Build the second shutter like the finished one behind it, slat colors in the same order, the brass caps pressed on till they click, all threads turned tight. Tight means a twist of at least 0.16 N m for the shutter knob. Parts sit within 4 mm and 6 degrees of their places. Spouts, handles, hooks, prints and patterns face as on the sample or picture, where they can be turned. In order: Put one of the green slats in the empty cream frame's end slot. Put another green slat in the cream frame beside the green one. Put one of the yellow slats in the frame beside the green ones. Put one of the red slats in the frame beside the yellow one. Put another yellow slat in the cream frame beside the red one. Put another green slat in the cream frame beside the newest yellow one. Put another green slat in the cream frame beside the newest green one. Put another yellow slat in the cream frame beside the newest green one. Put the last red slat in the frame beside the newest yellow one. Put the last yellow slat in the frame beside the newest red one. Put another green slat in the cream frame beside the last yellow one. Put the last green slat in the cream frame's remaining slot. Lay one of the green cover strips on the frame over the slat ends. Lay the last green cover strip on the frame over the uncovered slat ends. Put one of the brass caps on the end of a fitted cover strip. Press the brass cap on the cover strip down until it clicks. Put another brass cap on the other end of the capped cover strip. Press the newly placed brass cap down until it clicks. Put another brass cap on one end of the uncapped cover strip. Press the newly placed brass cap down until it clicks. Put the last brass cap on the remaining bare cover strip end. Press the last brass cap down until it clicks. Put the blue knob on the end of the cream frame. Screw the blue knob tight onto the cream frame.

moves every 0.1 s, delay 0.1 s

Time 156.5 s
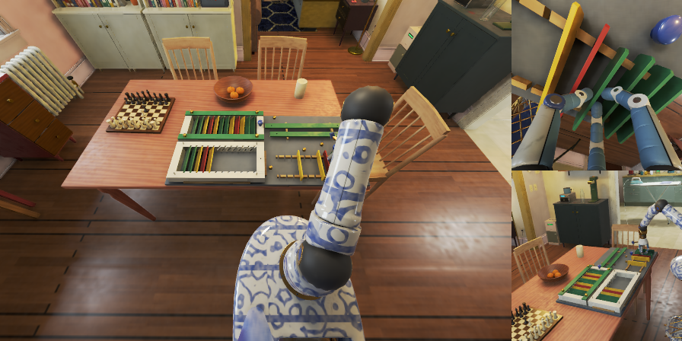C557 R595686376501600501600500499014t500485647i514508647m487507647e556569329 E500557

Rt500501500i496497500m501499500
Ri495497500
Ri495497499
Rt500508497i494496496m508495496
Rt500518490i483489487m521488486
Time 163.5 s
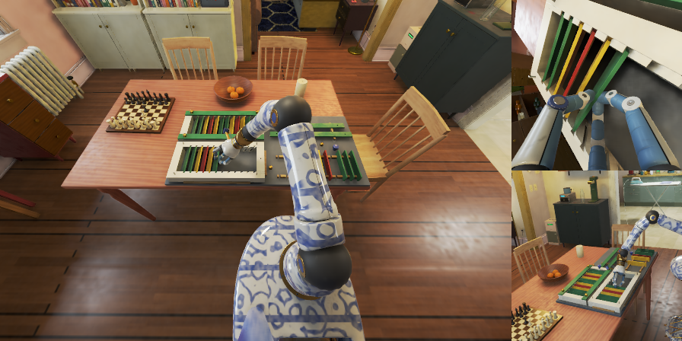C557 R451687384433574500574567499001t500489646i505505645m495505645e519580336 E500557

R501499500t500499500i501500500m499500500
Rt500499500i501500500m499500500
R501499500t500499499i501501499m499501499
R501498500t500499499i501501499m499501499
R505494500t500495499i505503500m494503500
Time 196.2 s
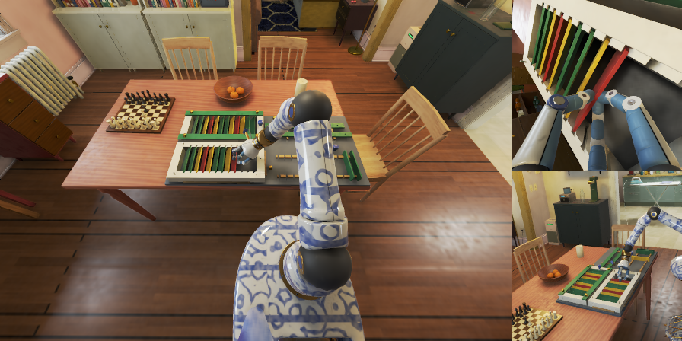C557 R474687384433574501574567498001t500489646i506505644m496505645e529576336 E500557

Rt500499500i501500500m499500500
R501499500t500499500i501501500m499500500
Rt500499499i501501499m499501499
R501498500t500499499i501501499m499501499
R505494500t500495499i505502500m494503500
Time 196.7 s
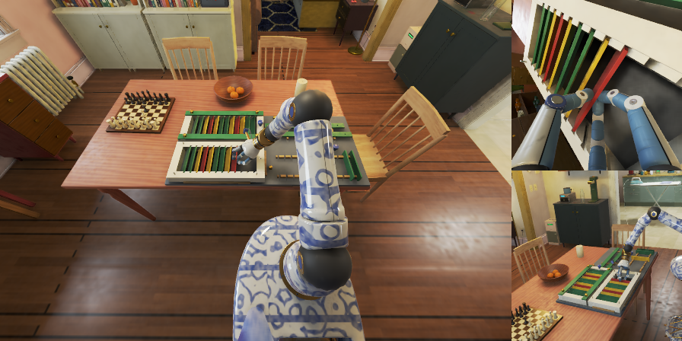C557 R474687384433574501574567498006t500486647i508506645m494506646e529576335 E500557

R510488500t500493500i506503501m492503501
R519479500t500496500i506502502m492502501
R528473499500499499500i505502502
R539474499500500496500t500501500i503501501
R547481497499500493500
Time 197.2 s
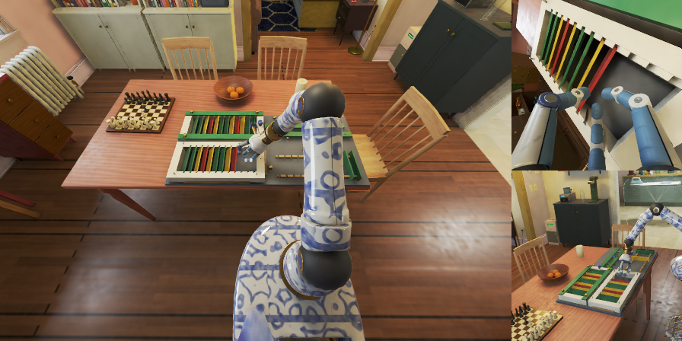C557 R484677384434575501575566498021t500480646i515509646m485509646e532569332 E500557

R551490497499499490500i501500500m499500500
R554496497500499488500
R554498497500499487500
R554498496499499486500
R554499496499499486500
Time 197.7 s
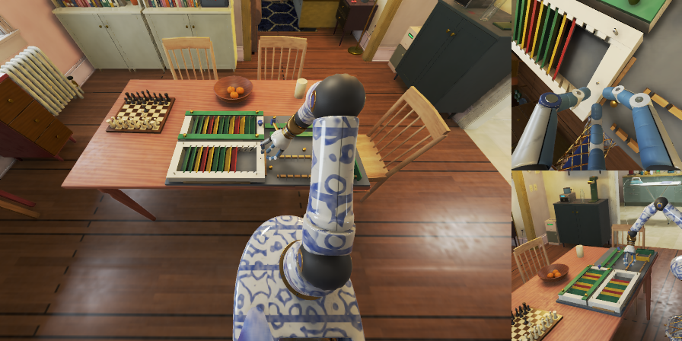C557 R513673382450587501587550498021t500481646i516509646m484509646e536561325 E500557

R555499497500499487500
R555499497500500487500
R555499497500500486500
R554499497500499486500
R555499497500499486500
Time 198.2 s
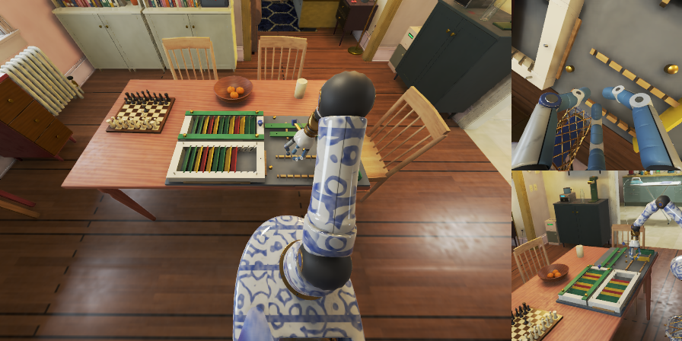C557 R543673380472596501596528499022t500481646i516509646m484509646e539558323 E500557

R554499496500500486500
R554500496500500487500
R549504497499499488500
R542508498499499489500
R527511499500500492500
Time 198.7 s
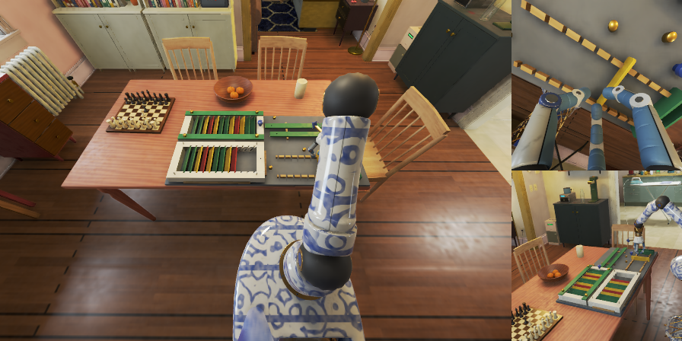C557 R572674378494600500600506500022t500481646i516509646m484509646e541560324 E500557

R513513499
R504508500
R500503500
R499500500
hold
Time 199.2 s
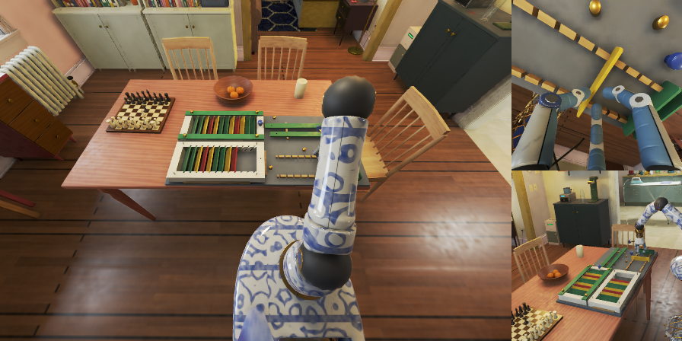C557 R578678378499600500600501499022t500481646i516509646m484509646e543563327 E500557

R500500500
R500505500
R500510500500500499500
R501513501
R500513500
R500512500
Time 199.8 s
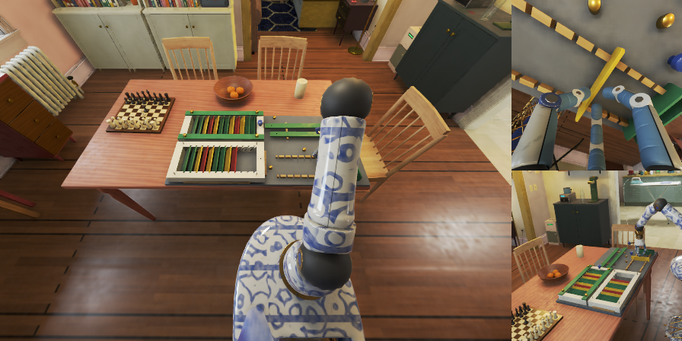C557 R578681378500600500600500500022t500481646i516509646m484509646e543565328 E500557

R500510500
hold
hold
R501500500
hold
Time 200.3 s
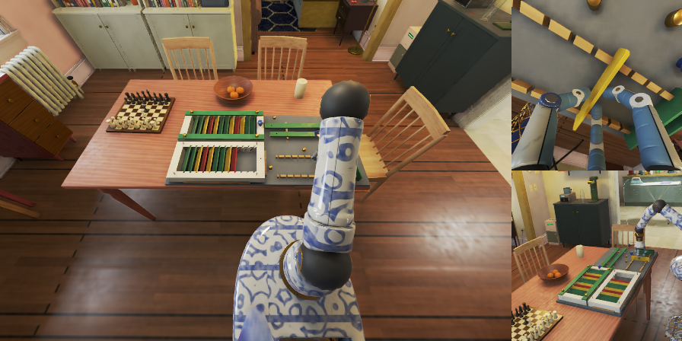C557 R578685378500600500600500500022t500481646i516509646m484509646e543567330 E500557

R500500500
hold
Rt500504500i496498500m504498500
hold
Rt500504500i496498500m504498500
Rt500504500i496497500m504498500
Rt500504500i496497500m504498500
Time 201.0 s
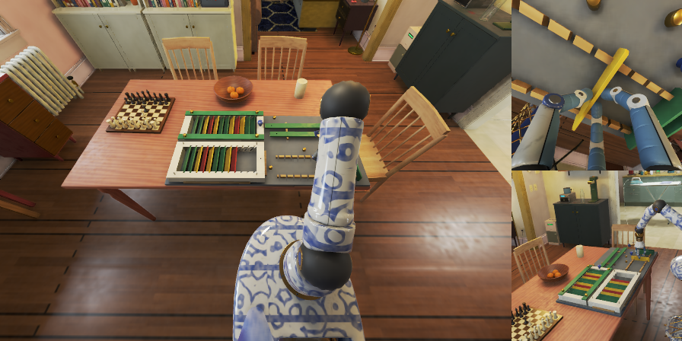C557 R578686378500600500600500500014t500485646i513508647m487507646e543567330 E500557

Rt500504500i496497500m504497500
Rt500499500i500500499m504497500
Rm505497500
Rm505496499
Rt500506498i494496498m507496496
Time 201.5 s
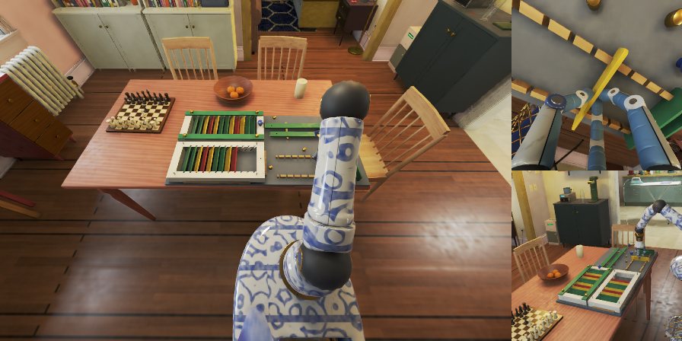C557 R578686378500600500600500500008t500485647i510506646m492506648e543567330 E500557

Rt500516492i482489489m518489486
Rt500525485i472484478m527483475
R500496500t500526483i471483474m528482472
R500490500m528482473
R500480500
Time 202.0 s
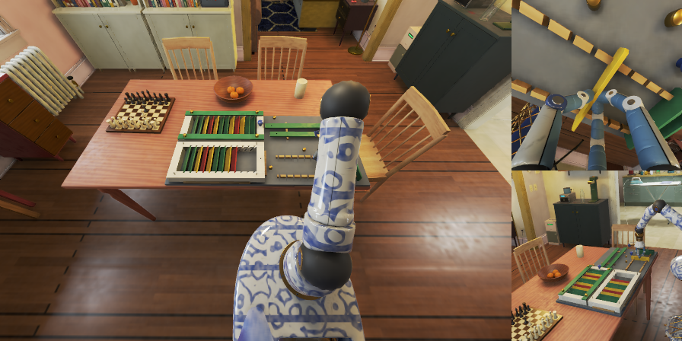C557 R578685378500600500600500499001t500488646i506504644m496504645e543567329 E500557

R499469500i473483475
R491464501500500502500
R478467502500500506500
R465477503499499509500
R454490504499499512500
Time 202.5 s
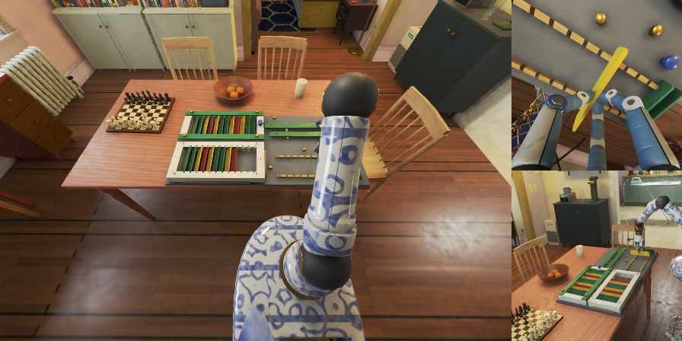C557 R573670379497600501600503500001t500488645i506504644m496504645e541559323 E500557

R449499504499500513500
R449502504499500514500
R448502504499500514500
R448502504499500514500
R448502504499500514500
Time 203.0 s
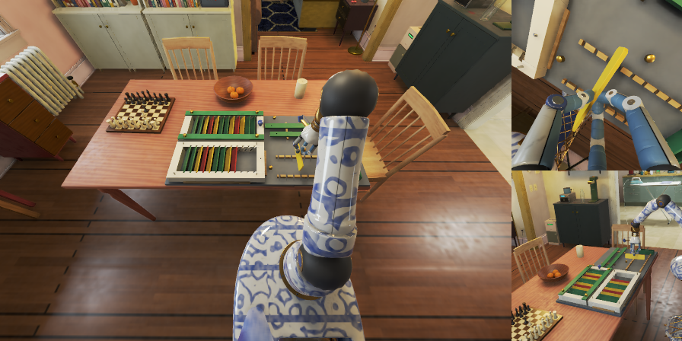C557 R546668381474596499596526500001t500488645i506504644m496504645e538557322 E500557

R449501504499500514500
R448501504499500514500
R448502504500500514500e495508508
R448503505500500514500
R449503505499500514500
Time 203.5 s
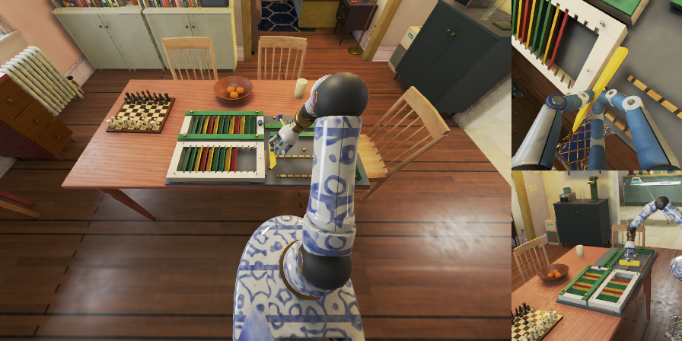C557 R516668383451587496587549500001t500488645i506504644m496504645e536560325 E500557

R453507503499500512500
R460514501500500509500
R470517501
R482514500500500502500
R491509499
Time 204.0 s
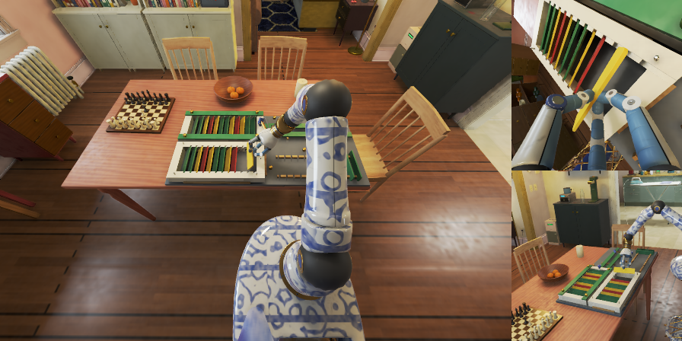C557 R493673384436577495577564500001t500488645i506504644m496504645e534567330 E500557

hold
R499501500
hold
hold
R499504500500501501500
R497508500500502502500
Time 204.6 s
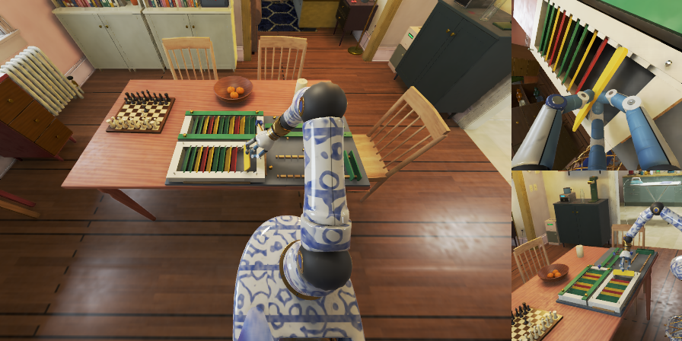C557 R490676384436576495576564500001t500488645i506504644m496504645e533569331 E500557

R495508501500502502500
R495506501
R496505501
R497504502
R497503501501502500500
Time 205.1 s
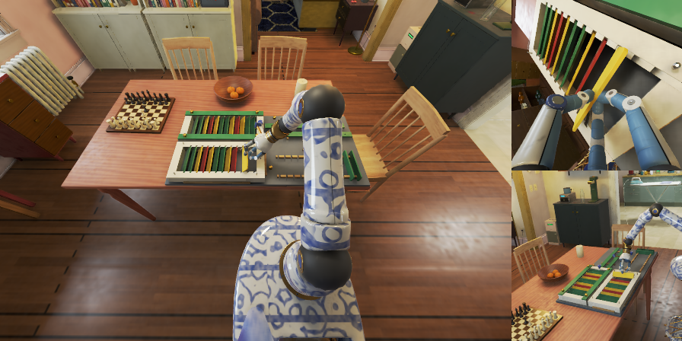C557 R488679385434575496575566498001t500488645i506504644m496504645e533571333 E500557

R497504499503503500500
R496505499503502500500
R494507499502501500500
R492510499
R490511500
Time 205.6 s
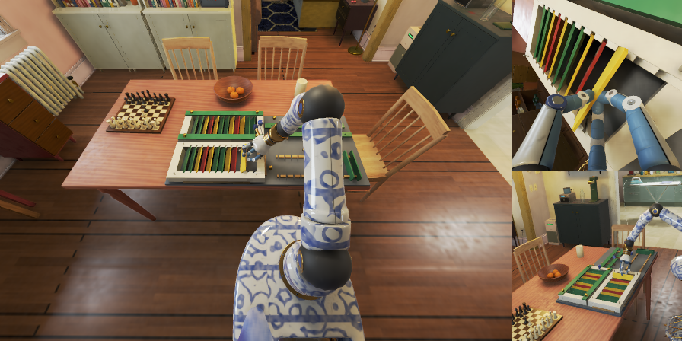C557 R486682384434575501575566498001t500488645i506504644m496504645e533572333 E500557

R490511500
R492509500
R496505500
R499501500
hold
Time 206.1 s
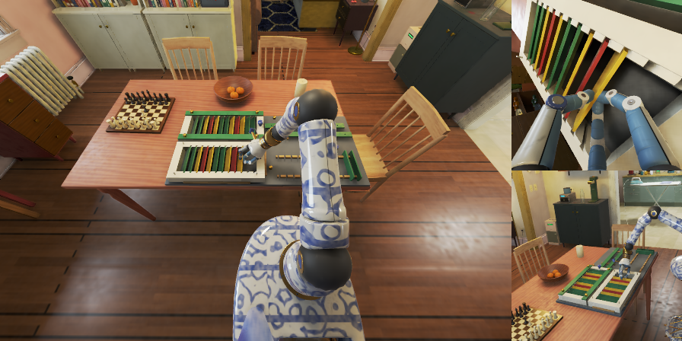C557 R481687384434575501575566498001t500488645i506504644m496504645e532575335 E500557

hold
Rt500513493i485491489m516490488
R501499500t500499500i499500500m501500500
Ri501500500m499500500
R501499500t500499500i501501500m499500500
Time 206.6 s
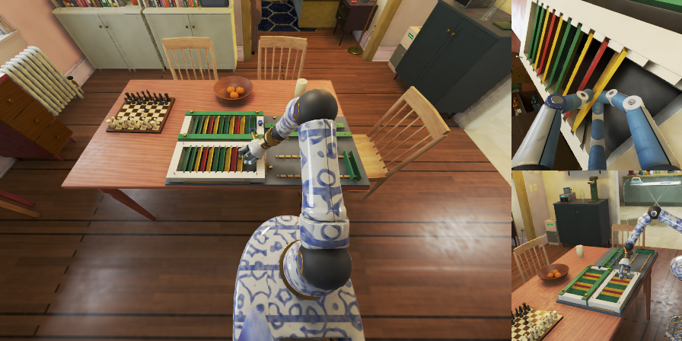C557 R482687384434575501575566498004t500486646i507505645m495505646e532575335 E500557

Rt500499499i501501499m499501499
R501498500t500498499i502501499m498501499
R504495500t500494500i505503501m492504500
R509490499i506503502m491504501
R517481499t500497501i506502502m492503501
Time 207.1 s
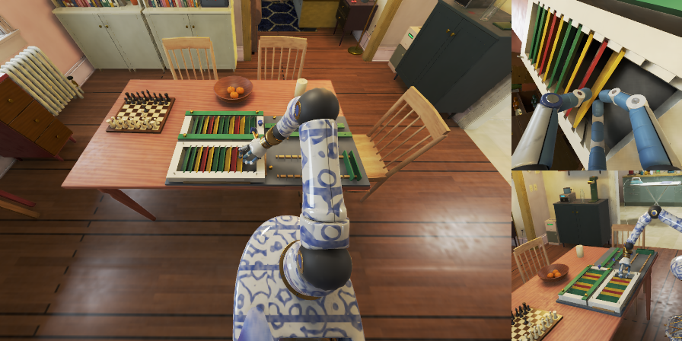C557 R483685384434575501575566498014t500482646i511507645m490508645e532574335 E500557

R525474499t500501501i504501501
R535474499500500498500
R542480499500500495500t500501500
R547488498499500493500
R550495497499499491500
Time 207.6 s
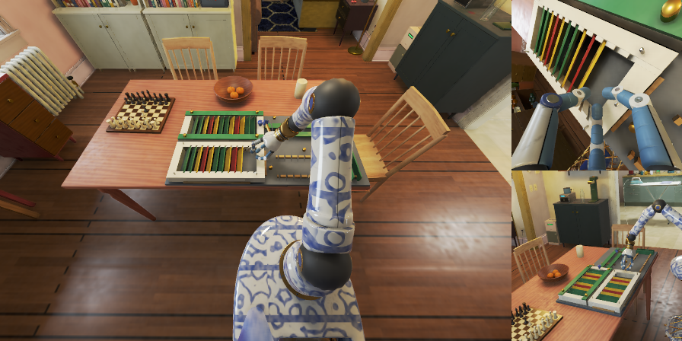C557 R501674384437578502578563498021t500481647i516509647m484510646e537565329 E500557

R552498497500499491500
R551499498500500491500
R551499497499500490500
R551499497499499490500
R551499498500499491500
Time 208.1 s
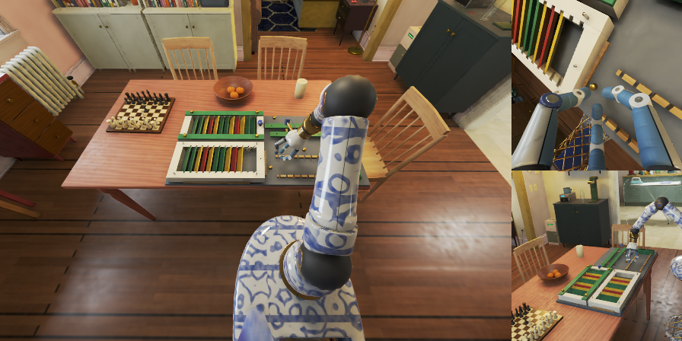C557 R529673382451587501587549498021t500481647i516509647m484510646e542562326 E500557

R551499498500500491500
R550499497500500490500
R551498497500499490500
R551499497500500490500
R551499498500500491500
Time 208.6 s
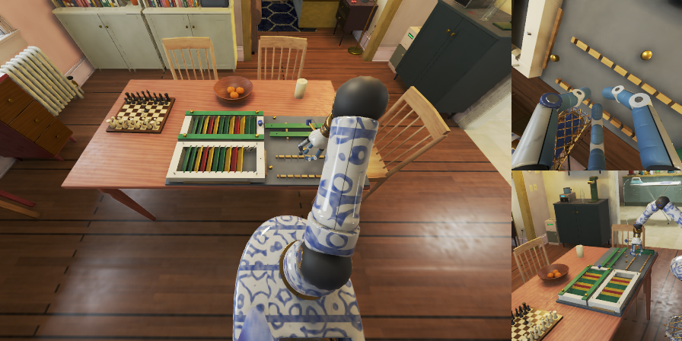C557 R558673381467594501594533499021t500481647i516509647m484510646e547562325 E500557

R550499498500500491500
R551499497500500490500
R551499497500499490500
R551499497500499490500
R550500497500500490500e508510506
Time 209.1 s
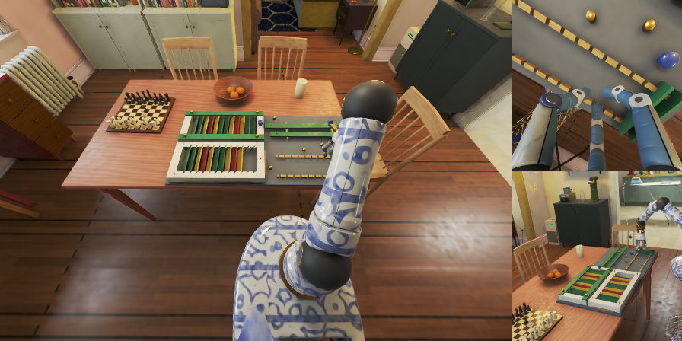C557 R586672379484599501599516500021t500481647i516509647m484510646e553565326 E500557

R549500498500500490500
R545504498500500491500
R538509498500500493500
R524512498500500495500
R510512499
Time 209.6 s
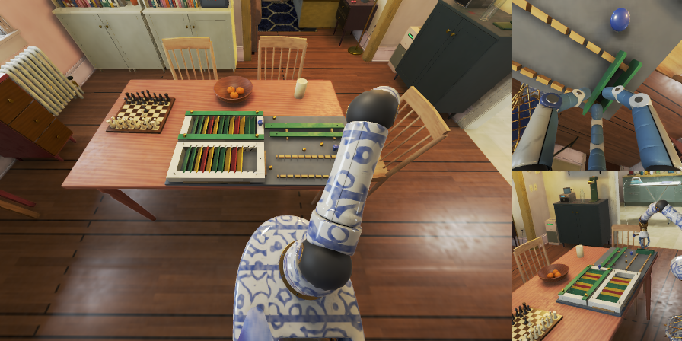C557 R610675378498600500600502500021t500481647i516509647m484510646e559571329 E500557

R502507500
hold
R500500500
hold
R500500500
hold
R500502500
